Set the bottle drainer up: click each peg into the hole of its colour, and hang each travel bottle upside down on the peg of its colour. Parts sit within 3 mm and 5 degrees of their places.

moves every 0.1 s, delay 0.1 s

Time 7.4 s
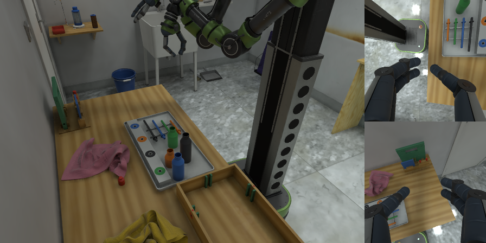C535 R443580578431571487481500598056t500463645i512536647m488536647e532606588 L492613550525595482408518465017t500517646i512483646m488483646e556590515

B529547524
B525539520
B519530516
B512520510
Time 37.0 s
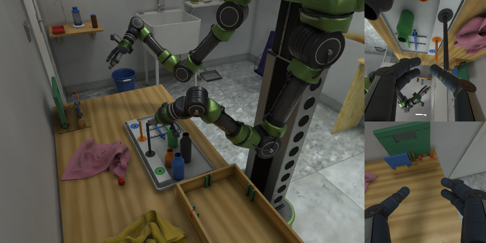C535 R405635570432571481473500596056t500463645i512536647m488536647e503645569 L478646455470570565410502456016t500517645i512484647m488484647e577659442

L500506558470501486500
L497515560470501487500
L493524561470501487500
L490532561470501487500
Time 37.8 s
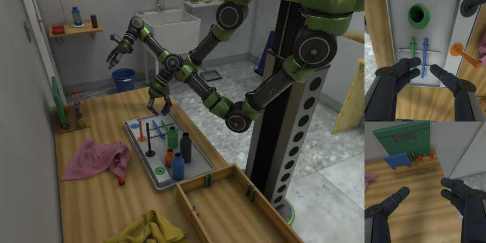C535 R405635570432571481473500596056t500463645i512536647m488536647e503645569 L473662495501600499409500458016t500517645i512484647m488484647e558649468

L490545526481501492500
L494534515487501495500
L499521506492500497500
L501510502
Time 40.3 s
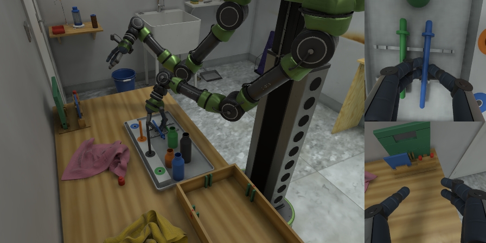C535 R405635570432571481473500596056t500463645i512536647m488536647e503645569 L470690503511597477409500459008t500514646i512489648m488489648e553643478

Lt500479490i500514493m500514493
Lt500469482i500523488m500522488
Lt500469481i500526487m500525487
L501498499i500526486m500525486
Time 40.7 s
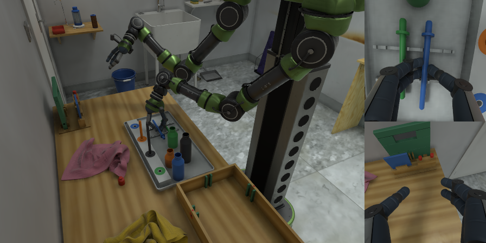C535 R405635570432571481473500596056t500463645i512536647m488536647e503645569 L470690503511597477409500459004t500511644i512489646m488490647e553643478

L501492499
L501485499501499501500t500472483
L499475499505496507500t500476487i500522489m500521489
L496469499511492513500t500480490i500519491m500518491
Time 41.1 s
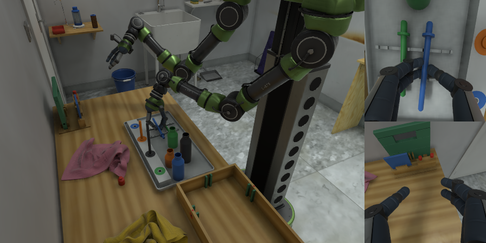C535 R405635570432571481473500596056t500463645i512536647m488536647e503645569 L469687503510597477409500458004t500510644i512490646m488490647e553643478

L492468498516488519500
L488471498519486523500
L484475498520484525500
L482478498521484526500
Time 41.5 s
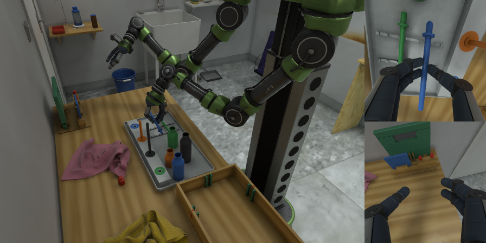C535 R405635569432571481473500596056t500463645i512536647m488536647e503645569 L466677503490599495417489445004t500511644i512490647m488490647e557647474

L481480498521484526500
L480481499521484526500
L480482500521485525500
L480483500521485525500
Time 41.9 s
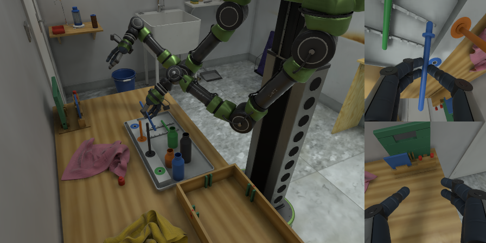C535 R405635570432571481473500596056t500463645i512536647m488536647e503645569 L458670503460591514434482427004t500511644i512490647m488490647e563651469

L481485500520485525500
L482486501520485525500
L483488501520485524500
L484489502519486523500
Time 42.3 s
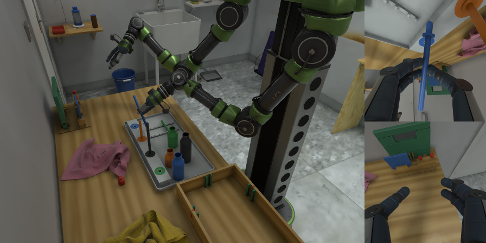C535 R405635570432571481473500596056t500463645i512536647m488536647e503645569 L450665503433570523454484413004t500511644i512490647m488490647e568654466

L485492502519486522500
L487495502518487522500
L490500502517488521500
L493505501514489518500
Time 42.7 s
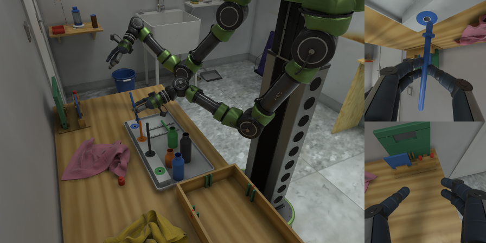C535 R405635570432571481473500596056t500463645i512536647m488536647e503645569 L444662504414545523471495404004t500511644i512490647m488490647e571655466

L497509500510492513500
L499510500
L501507500
hold
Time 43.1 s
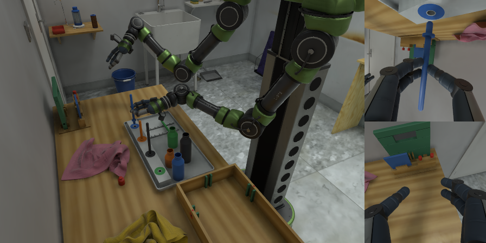C535 R405635570432571481473500596056t500463645i512536647m488536647e503645569 L442665504407530519480502402004t500511644i512490647m488490647e572656466

hold
L501500499
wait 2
L501500499
L501502499
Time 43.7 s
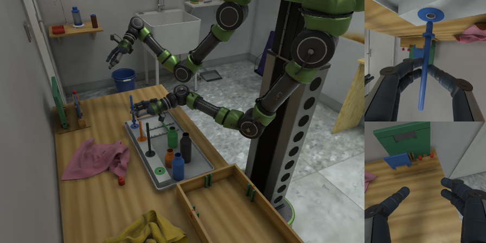C535 R405635570432571481473500596056t500463645i512536647m488536647e503645569 L442666504407530519480502402004t500511644i512490647m488490647e572656466

L501503499
L501505499
L501507499
L502510499501500499500
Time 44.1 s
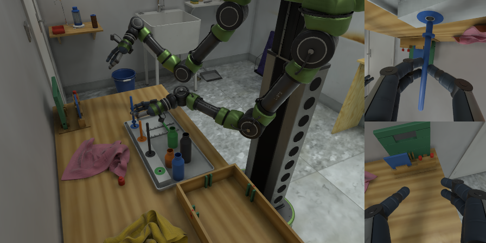C535 R405635570432571481473500596056t500463645i512536647m488536647e503645569 L442667504407530519480502402004t500511644i512490647m488490647e572656466

L502512500t500480491i500520490m500519490
L502513500
L501513500
L501512500
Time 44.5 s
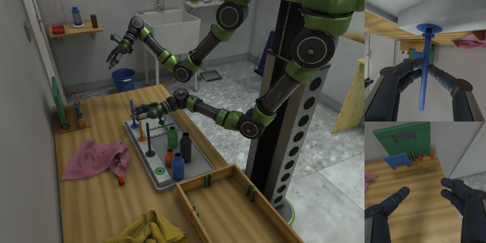C535 R405635570432571481473500596056t500463645i512536647m488536647e503645569 L442671504407531520480503402004t500511644i512490646m488490646e572656466

L501510500
L501510499t500478489i500521490m500520490
L502512499t500475486i500523488m500522488
L501513499499500499500t500473485i500525487m500525487
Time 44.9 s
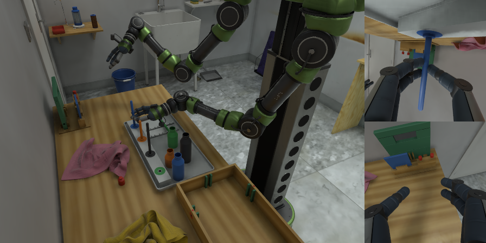C535 R406634570432571481473500596056t500463645i512536647m488536647e503645569 L442673504406529520480503402004t500511644i512490646m488490646e572656466

L501513499t500470482
hold
hold
L501508499
L501505499
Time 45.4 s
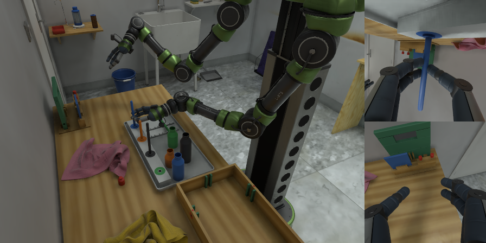C535 R406635569432571481473500596056t500463645i512536647m488536647e503645569 L442673504406529520480502402004t500510644i512490646m488490646e572656466

L501502499
L501499499
L501497499
L501497499
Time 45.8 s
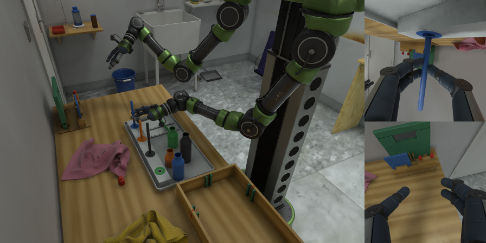C535 R405635570432571481473500596056t500463645i512536647m488536647e503645569 L442673504407530520480502402004t500510644i512490646m488490646e572656466

L501497499
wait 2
Lt500484492i500514494m500513494
Lt500501500i500501500m500501500
Lt500501500i500499500m500499500
Lt500502500i500498500m500498500
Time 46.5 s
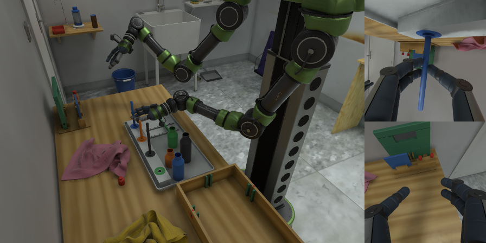C535 R405635570432571481473500596056t500463645i512536647m488536647e503645569 L442673504407531519480502402005t500511644i512489647m488489647e572656466

Lt500503500i500497500m500497500
hold
hold
Li500498499m500498499
R498498500 L505499499t500501501
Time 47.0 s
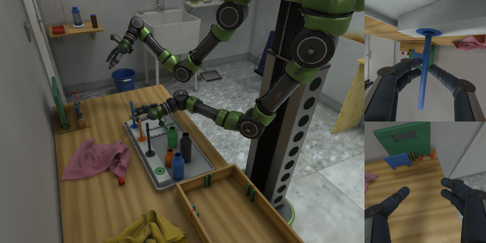C535 R405635570432571481473500596056t500463645i512536647m488536647e503645569 L442672504407531519480502402013t500515644i512486647m488486647e572656466

R493497502 L512496497t500502501i500498500m500498500
R479495506 L520494496499501499500
R461493512 L528491494496503496500
R447489518 L532491495493506491500
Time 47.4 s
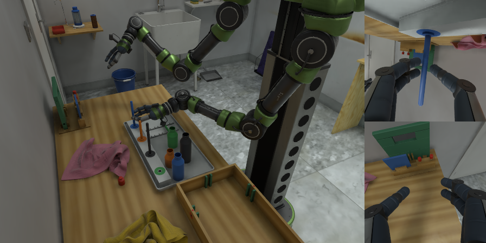C535 R403634570432571481472500596056t500463645i512536647m488536647e501643570 L445672503407531519480502402016t500517645i512484647m488484647e574657465

R443485524 L531493496488509486500
R450480529 L529497498485511482500
R461475534 L526500501483512480500
R475470537 L524501502483513478500
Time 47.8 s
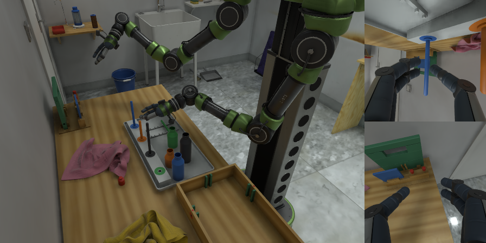C535 R384631578433571480472500596056t500463645i512536647m488536647e488630575 L455670502414546523471494404016t500517645i512484647m488484647e581659461

R490467539 L523502503482514478500
R500471534 L522503504481514477500
R503480523 L521504504481515476500
R503489511 L520505505480515476500
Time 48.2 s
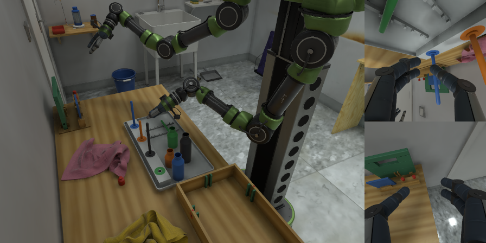C535 R378621590432571480472500596056t500463645i512536647m488536647e482617583 L463672503433571523454485412017t500517645i512484647m488484647e579659462

L519506505480515475500
R501498500 L518506505480515475500
L517505506480515475500
L517505506480515475500
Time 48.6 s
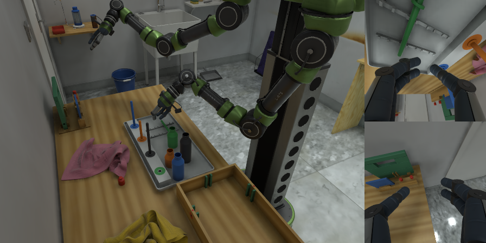C535 R378619593432571481472500596056t500463645i512536647m488536647e481615585 L470674505460591513435482426017t500517645i512484647m488484647e573656467

L516505506479516474500
L514505505479516474500
L512505504480515475500
L509505503483513479500
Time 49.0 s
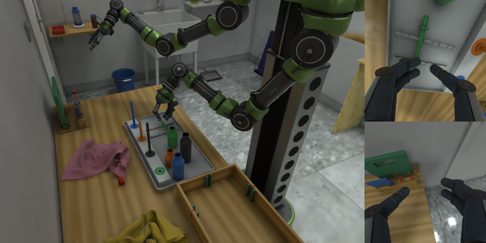C535 R378619593432571481473500596056t500463645i512536647m488536647e481615585 L476677507490599495418489443017t500517645i512484647m488484647e564651474

L507504501487510484500
L504502500492506490500
hold
hold
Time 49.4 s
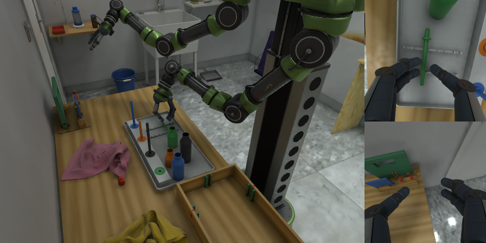C535 R378619593432571481473500596056t500463645i512536647m488536647e481615585 L479678507510597478410499456017t500517645i512484647m488484647e558646479

L501499500
hold
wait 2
R502498500 L501506500
L501513500
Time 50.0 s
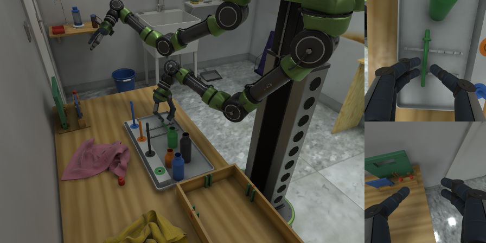C535 R378619593432571481473500596056t500463645i512536647m488536647e481615585 L479678507511597477410500456017t500517645i512484647m488484647e557645479

L501523500
L501528500500500500500
L501527499
L501520499
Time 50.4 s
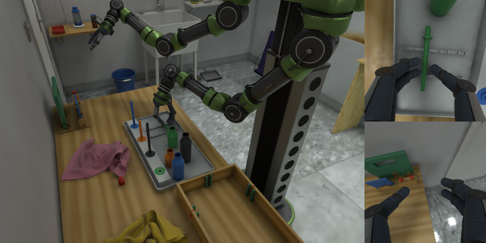C535 R378619593432571481473500596056t500463645i512536647m488536647e481615585 L479685507511597477410500456017t500517645i512484647m488484647e558646479

L501511499
hold
hold
hold
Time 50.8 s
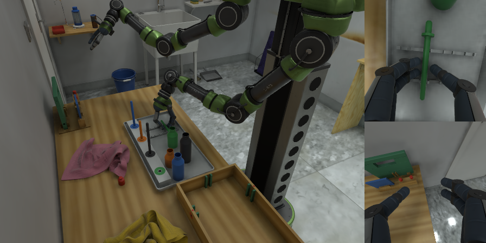C535 R378618593432571481473500596056t500463645i512536647m488536647e481615585 L478690507511597477410500456016t500517645i512484647m488484647e559646478

Lt500495500i500505500m500505500
hold
Lt500495500i500505500m500505500
Lt500495500i500505500m500506500
Lt500501500i500501500m500506500
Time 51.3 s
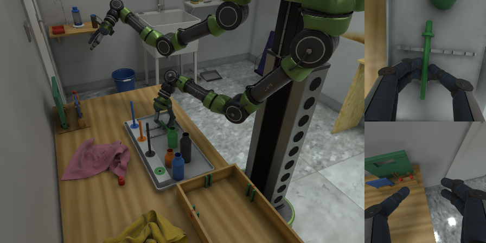C535 R378619593432571481473500596056t500463645i512536647m488536647e481615585 L479690507511597477410500456009t500513646i512488647m488486647e559646478

Lt500501499m500507499
Lm500508499
Lt500498499i500502499m500503499
Lt500486495i500511496m500511495
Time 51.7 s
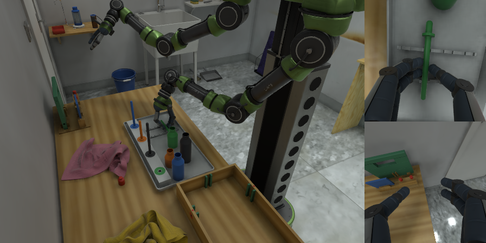C535 R378618593432571481473500596056t500463645i512536647m488536647e481615585 L479690508511597477410500456009t500514645i512488647m488489648e559646478

Lt500475488i500520491m500520490
Lt500469480i500526486m500527485
Lt500470481
L501496500t500472482
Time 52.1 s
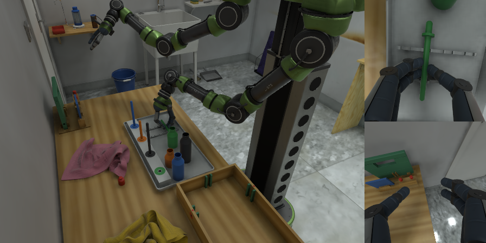C535 R378619593432571481473500596056t500463645i512536647m488536647e481615585 L478690507511597477410500456004t500510644i512489647m488490647e559646478

L501489500t500473483
L502479499502501505500t500475485i500525487m500525486
L504471498507501513500t500480490i500520490m500521490
L507468496512502522500t500481490m500520490
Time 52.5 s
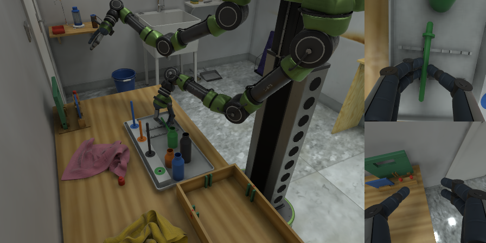C535 R378619593432571481473500596056t500463645i512536647m488536647e481615585 L478687507510597477410499456003t500510644i512489647m488490647e559646478

L509467495515502528500
L510467493516503532500t500477488i500522489m500522489
L511466491517504534500t500475486i500524488m500524487
L512464489517504535500t500472483i500526485m500527485
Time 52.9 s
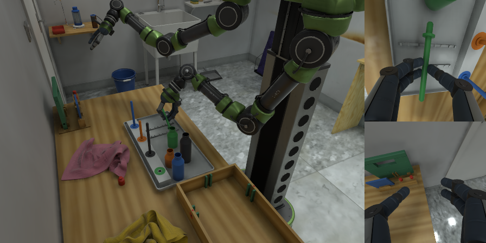C535 R378618593432571481472500596056t500463645i512536647m488536647e481615585 L480675506476597495413476457004t500511644i512490646m488490647e572655470

L513462487517505535500
L514460484517506534500i500526486
L514459481516508534500
L513459477516509533500
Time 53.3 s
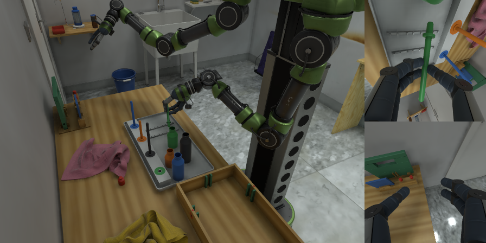C535 R378619593432571481472500596056t500463645i512536647m488536647e481615585 L483664503444582512423455455003t500510644i512490646m488490647e590662456

L512460474515510532500
L511461470514511531500
L510463466512512529500
L508466463511513527500
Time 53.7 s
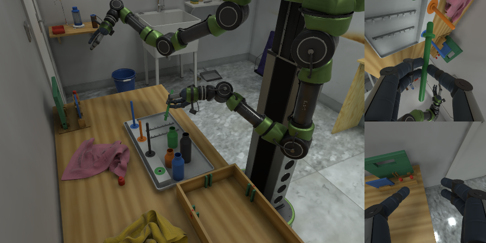C535 R378618593432571481472500596056t500463645i512536647m488536647e481615585 L486648494419549534441435452003t500510644i512490646m488490647e609662443

L506470459509513524500
L504477457507514520500
L502483455504514515500
L499488453502515510500t500475486i500525487m500525486
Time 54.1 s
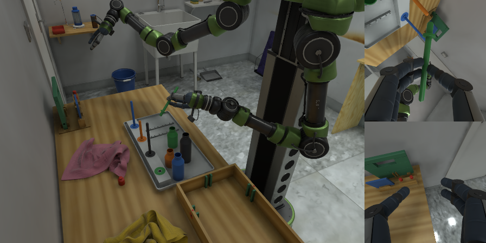C535 R378618593432571481473500596056t500463645i512536647m488536647e481614585 L488637480416522550453425454003t500510644i512490646m488490647e623660442

L496493450500516505500t500480491i500520490m500521490
L494500448499517500500t500481491m500520490
L492508447498519494500
L491513446497520489500t500479489m500521489
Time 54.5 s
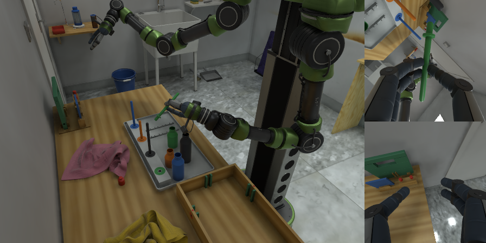C535 R378619593432571481473500596056t500463645i512536647m488536647e481614585 L486635464426517565449422463004t500511644i512490646m488490647e620661450

L489517446497521483500t500476487i500523488m500523488
L488521448497521477500t500473485i500525486m500526486
L487525452499521473500t500472484i500526485m500527485
L487527457501521470500
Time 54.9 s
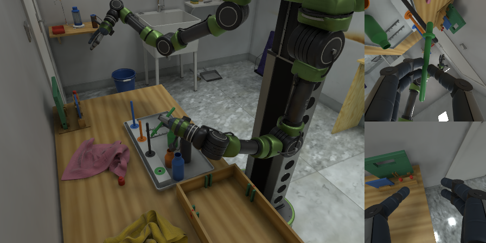C535 R378619593432571481473500596056t500463645i512536647m488536647e481615585 L482642447449531580428434480004t500511644i512490646m488490647e599663446

L488528462503519468500
L489528467505518466500
L490528473506516466500
L492529479508514467500
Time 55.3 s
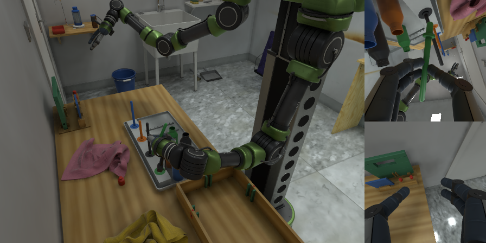C535 R378619593432571481473500596056t500463645i512536647m488536647e481615585 L479651436478540589408461495003t500511644i512490646m488490647e578658432

L493531484510511469500
L496530489509507476500
L498525494506504485500
L501517498
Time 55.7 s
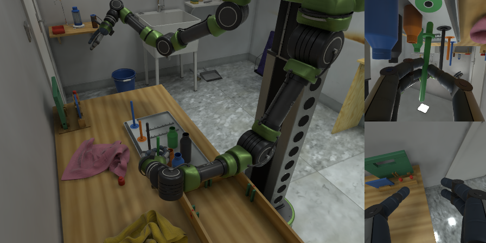C535 R378619593432571481473500596056t500463645i512536647m488536647e481615585 L476662429506531595400499507003t500511644i512490646m488490647e564651422

Lt500477488i500522488m500523488
Lt500481491i500519490m500520490
hold
hold
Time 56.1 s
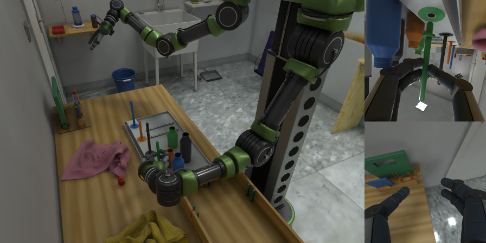C535 R378618593432571481473500596056t500463645i512536647m488536647e481615585 L476665429508530595400502508004t500511644i512490646m488490647e562650421

L501501499
L501503499499500501500
L501504500
L501504500
